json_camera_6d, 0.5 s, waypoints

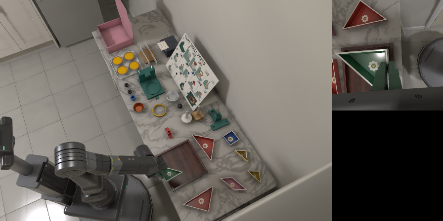R -18 334 1345, 38 59 71, -85 53 1, 4. Base. Camera 1549, -2 -46 -89
{"arm": {"position": [-0.018, 0.334, 1.345], "rotation": [0.370, 0.610, -0.701, -0.849, 0.528, 0.011], "gripper": 0.004}, "base": [0.000, 0.000, 0.000]}

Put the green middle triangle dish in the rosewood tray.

{"arm": {"position": [0.024, 0.364, 1.414], "rotation": [0.420, 0.619, -0.664, -0.879, 0.459, -0.129], "gripper": 0.000}, "base": [0.000, 0.000, 0.000]}
